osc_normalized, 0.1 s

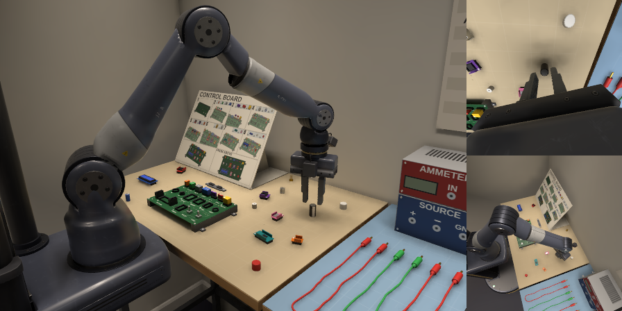R 535 -208 901, 0 0 -100, 33 -95 0, 29. Base. Camera -193 -690 1315, 65 69 -32, 72 -69 -4

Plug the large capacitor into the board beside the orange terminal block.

[-0.001, -0.001, -0.046, 0.000, 0.000, 0.000, 0.48, 0.000, 0.000, 0.000]
